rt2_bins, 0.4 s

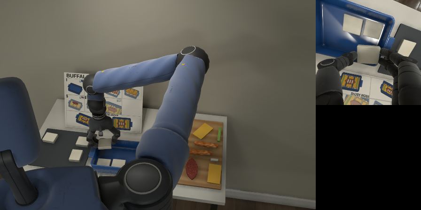R 718 -184 99, 0 0 -100, 21 98 0, 59, tips 0 -42 176, 15 40 178, -15 40 178. Camera -334 -163 1332, 69 -19 -70, -28 -96 -2

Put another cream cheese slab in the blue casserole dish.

0 119 103 128 127 127 89 181 128 128 128 128 128 128 128 128 128
